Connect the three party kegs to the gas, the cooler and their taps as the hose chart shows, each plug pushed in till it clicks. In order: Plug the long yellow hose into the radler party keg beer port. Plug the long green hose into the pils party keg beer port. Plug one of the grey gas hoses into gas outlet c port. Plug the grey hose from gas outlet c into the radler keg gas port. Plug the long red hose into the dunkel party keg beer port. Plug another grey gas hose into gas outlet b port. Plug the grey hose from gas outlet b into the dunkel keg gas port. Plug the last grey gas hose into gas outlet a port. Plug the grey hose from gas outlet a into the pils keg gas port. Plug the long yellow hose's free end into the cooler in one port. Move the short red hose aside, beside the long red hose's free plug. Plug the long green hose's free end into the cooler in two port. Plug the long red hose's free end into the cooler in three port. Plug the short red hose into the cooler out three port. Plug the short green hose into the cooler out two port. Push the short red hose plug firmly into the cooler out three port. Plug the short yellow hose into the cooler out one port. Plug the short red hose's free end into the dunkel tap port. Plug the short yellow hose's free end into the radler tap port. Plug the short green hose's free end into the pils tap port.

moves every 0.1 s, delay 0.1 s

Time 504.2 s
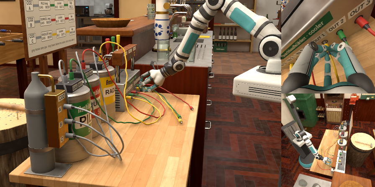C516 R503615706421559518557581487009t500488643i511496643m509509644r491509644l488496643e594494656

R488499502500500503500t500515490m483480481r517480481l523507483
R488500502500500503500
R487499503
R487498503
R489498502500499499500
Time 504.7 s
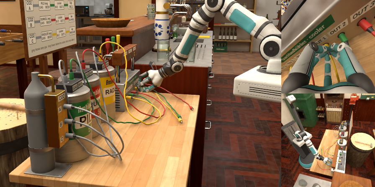C516 R499615707420557518555582487008t500489642i510497643m509509643r491510644l489497643e592496656

R489497502500499497500
R489496502500500496500
R489496502500500497500
R493497501500500500500
R497498500501500503500
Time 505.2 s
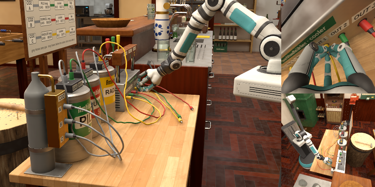C516 R499615707423562517561578487009t500490642i510498642m509510644r490511644l488498643e593495655

R501499500501500504500
R504499499501500503500
hold
hold
R502498499
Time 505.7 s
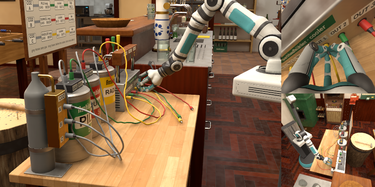C516 R500615707421559518557581487008t500490642i510497643m509509643r490509644l489497643e593495656

hold
Rt500511492i481506485m485483484r516482483l520506485
R501499500t500501498i493502494m493494493r508493493l507502494
Rt500488503i509497502m503508501r498507501l492497502
Rt500484504i515495504m507513503r494512503l486495504
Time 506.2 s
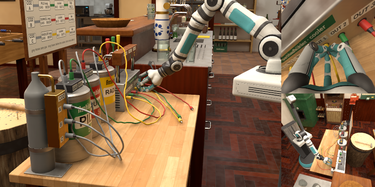C516 R500615707421559518557581487009t500489642i511497643m509509643r490509644l488496643e593495656

R502498500t500484504i516495504m507515503r493514503l485495504
Rt500492502i510497503m505509503r495509502l490497503
Rt500498501i504499501m502503501r498503501l497499501
hold
hold
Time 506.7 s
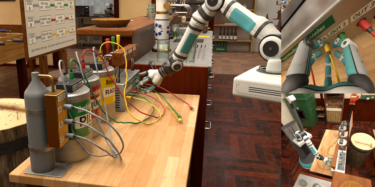C516 R500615707421559518557581487039t500472646i526492647m516523647r484523647l474491647e593495656

hold
R506496498t500498500i501499500m501501500r499501500l498500500
R512492497t500494500i504498500m503504500r497504500l495499500
R519486496i505498500l495498500
R524482495t500497500
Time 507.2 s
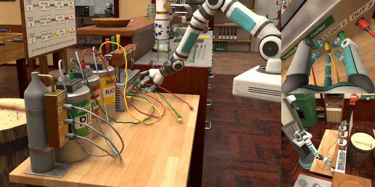C516 R502614706421559518557581487042t500471647i527491647m517523647r483523647l473491647e594493655

R529478494
R530478494499500500500
R525482495496504501500
R520488497492509501500
R516492497490513501500
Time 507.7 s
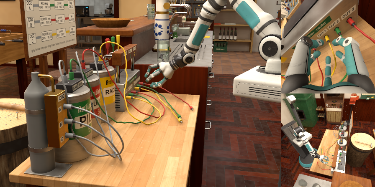C516 R516603703421558518556581484049t500468647i531490647m519526647r481526647l469490647e604481651

R515492498489514502500
R514494498488515502500
R513495498488515502500
R511496498488515502500
R511496499488515501500
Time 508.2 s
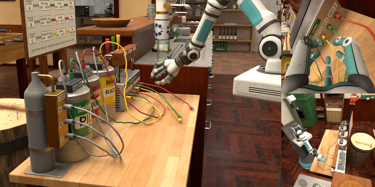C516 R524600702425561526545576454049t500468647i531490647m519526647r481526647l469490647e608476647

R511497499488515501500
R510497499488516502500
R510497499488516502500
R510497498489515502500
R510497499489515501500
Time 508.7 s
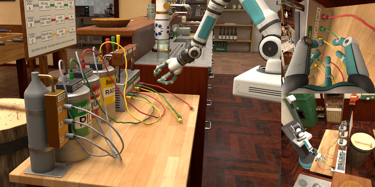C516 R529599702432565533525563427049t500468647i531490647m519526647r481526647l469490647e611472642

R510497499488515501500
R510497498488516502500
R509498498489516502500
R509497499489515501500
R510497499488515501500
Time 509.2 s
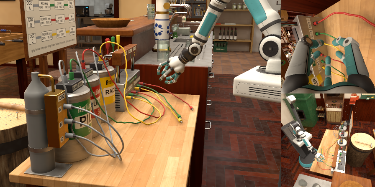C516 R534598701440571537499546411049t500468647i531490647m519526647r481526647l469490647e613469638

R510497499488516502500
R509498498489516502500
R509499497489515501500
R509498497489516501500
R508498497490516501500
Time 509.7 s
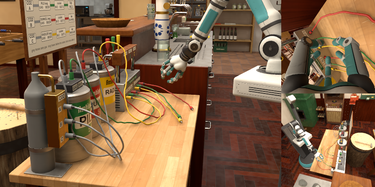C516 R539598700449577537472526408049t500468647i531490647m519526647r481526647l469490647e615467636

R508499497490516501500
R508499496490517501500
R508499496490517501500
R508499495491517501500
R508500495491517502500
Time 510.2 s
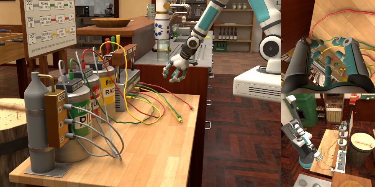C516 R544597698459583537443508418049t500468647i531490647m519526647r481526647l469490647e617465633

R508500494492517501500
R508501494492517501500
R508501494492518501500
R508501493492518501500
R507501493493518501500
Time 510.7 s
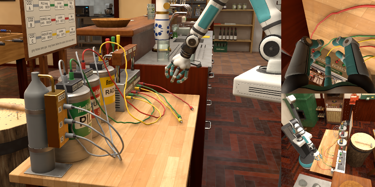C516 R548598695468588535420495441049t500468647i531490647m519526647r481526647l469490647e617465631

R507502493493518500500
R507502492493518500500
R507503491493518501500
R508503492494518501500
R508503492494518501500
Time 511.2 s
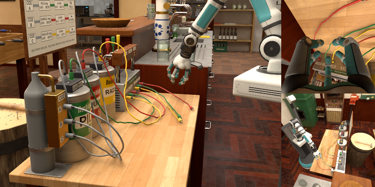C516 R552600691479592532405488472049t500468647i531490647m519526647r481526647l469490647e617464630

R507503491494518500500
R507503491494519500500
R507503491494519501500
R508504491494518501500
R508504491494518500500
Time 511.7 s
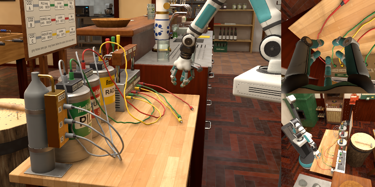C516 R555602686488595528401485509049t500468647i531490647m519526647r481526647l469490647e616465629

R507504491495518500500
R507504490495519500500
R508504490494519500500
R507504491494518501500
R507504491494518501500
